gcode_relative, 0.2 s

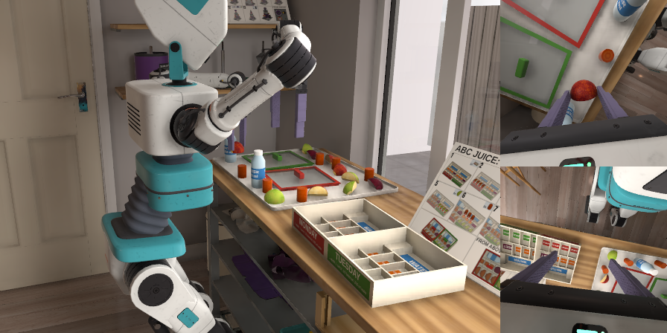R 316 -197 1098, 0 0 -100, 0 100 0, 128. L 406 375 903, 0 1 -100, -85 -52 0, 67. Base. Camera -333 -1376 1394, 40 87 -29, 91 -41 0

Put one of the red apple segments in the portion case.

T2 G91 G1 X0.7 Y-0.3 Z0.0 A0.0 B0.0 C0.0 S63.9
M100 (base) 0.0 0.0 -3.5
